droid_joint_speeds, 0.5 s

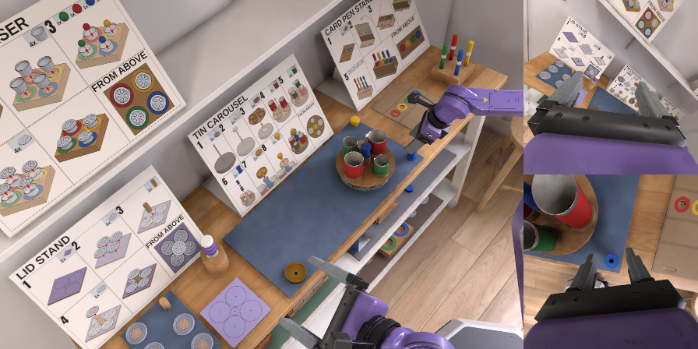R joints 117 137 54 135 34 79 -4, 329 -489 80, 43 -10 -90, -23 -97 0, 53. L joints 152 77 57 130 69 41 54, 518 183 478, 83 -49 -26, -35 -83 44, 94. Torso joints 755. Camera 423 466 1173, 24 -57 -79, -97 -20 -15

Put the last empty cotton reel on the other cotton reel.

[-0.04, -0.04, -0.14, -0.07, -0.03, -0.19, 0.11, 0.44, 0.00, 0.00, 0.00, 0.00, -0.01, 0.00, 0.00, 0.00, 0.002]
